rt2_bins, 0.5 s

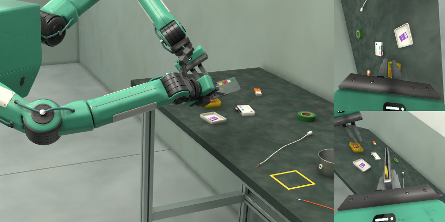R 679 373 1008, 19 94 -28, 77 4 64, 13. L 528 575 964, 52 29 -80, -67 -44 -60, 13. Camera 1418 -1087 1553, -50 79 -35, 84 54 3

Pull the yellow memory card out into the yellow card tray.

0 128 128 128 128 128 128 254 165 48 166 127 122 77 224
